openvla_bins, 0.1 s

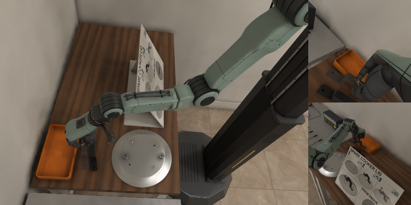R -283 164 927, -12 54 83, -97 11 -21, 9, tips 20 36 149, 21 73 150, 8 54 76, -14 51 67. Base. Camera 1862, 13 -54 -83

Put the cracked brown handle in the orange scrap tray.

112 127 127 125 133 135 0 128 128 128 128 128 128 128 128 128 128 128 128 128 128 128
